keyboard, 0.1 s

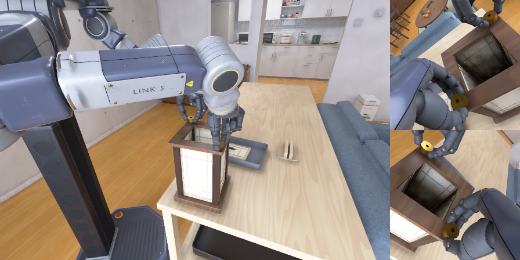R 52 262 415, 0 100 -1, 31 1 95, 19, tips 14 30 124, 24 64 125, 6 64 125, -9 40 61, -21 39 55. L -21 262 576, -1 100 0, -95 -1 31, 19, tips 16 -28 124, 24 -62 125, 7 -63 125, -10 -40 61, -21 -40 55. Base. Camera 512, -2 47 88, 100 3 0

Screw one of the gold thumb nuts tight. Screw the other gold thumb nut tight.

R> s1 e9 x15 ring 0 0 -2 little 0 1 -1 L> s1 e9 x15
